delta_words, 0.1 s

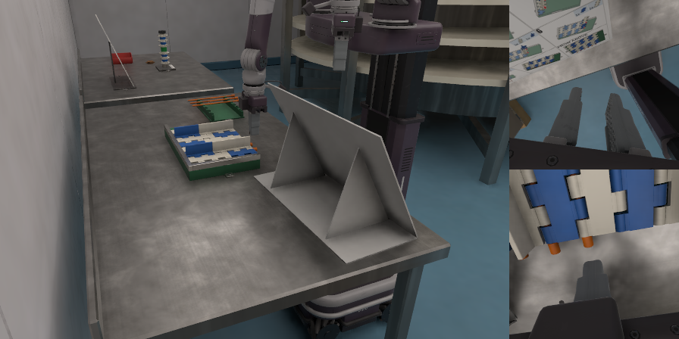R -2 456 1203, 0 100 0, -38 0 92, 0. L 215 209 1031, 0 100 1, 13 -1 99, 30. Base. Camera 520, 0 44 90, 100 0 0

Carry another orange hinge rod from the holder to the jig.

R left 3 up 36 away 26 tipaway 0 open 15 L right 1 tipaway 0 B500500500
